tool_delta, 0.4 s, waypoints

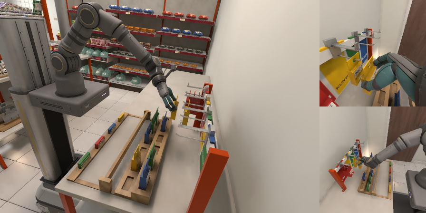R 101 308 583, 68 71 -16, -23 0 -97, 45, tips 13 10 104, 18 68 105, 3 67 105. Base. Camera 1313, 5 48 87, 99 -11 0

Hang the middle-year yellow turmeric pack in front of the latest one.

R510512510500500500486t501511499i500495500m500494499 B500500500
